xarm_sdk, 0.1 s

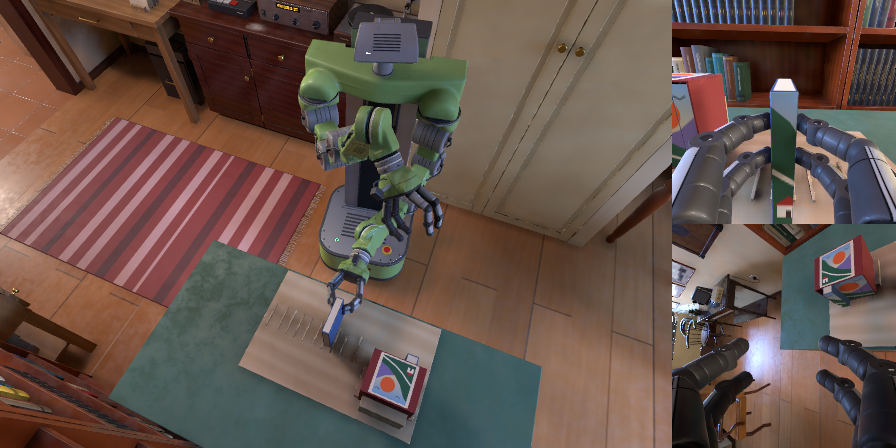R 603 183 433, 55 56 -63, -6 -72 -69, 64, tips 18 -40 147, 18 40 147, -18 40 147, -18 -40 147. L 711 25 124, 99 -15 -1, -15 -99 0, 15, tips 18 15 146, 18 -16 146, -18 -16 145, -18 15 145. Base. Camera 1097 122 1199, -51 -14 -85, -24 97 -1
right.set_servo_cartesian([603.2, 182.5, 433.1, -132.2, -20.9, -26.5])
right.set_gripper_position(429)
right.move_thumb(18.4, -39.6, 146.7)
right.move_index(18.4, 40.1, 146.9)
right.move_middle(-18.4, 39.9, 146.7)
right.move_ring(-18.4, -40.0, 146.8)
left.set_servo_cartesian([710.8, 24.5, 124.1, -176.7, -89.3, -12.1])
left.set_gripper_position(103)
left.move_thumb(18.1, 15.0, 145.9)
left.move_index(18.4, -16.3, 145.7)
left.move_middle(-18.4, -15.9, 145.4)
left.move_ring(-18.4, 15.4, 145.3)
base.move(0.0, 0.0, 0.0)

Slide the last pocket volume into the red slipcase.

right.set_servo_cartesian([602.3, 182.7, 433.5, -132.2, -21.0, -26.5])
right.set_gripper_position(434)
right.move_thumb(18.4, -39.9, 146.7)
right.move_index(18.4, 40.8, 146.8)
right.move_middle(-18.4, 40.7, 146.6)
right.move_ring(-18.4, -40.4, 146.8)
left.set_servo_cartesian([676.3, 34.0, 151.3, -184.2, -88.8, -4.5])
left.set_gripper_position(2)
left.move_thumb(18.1, -12.0, 130.9)
left.move_index(18.4, 22.0, 122.0)
left.move_middle(-18.4, 21.3, 123.0)
left.move_ring(-18.4, -21.4, 123.0)
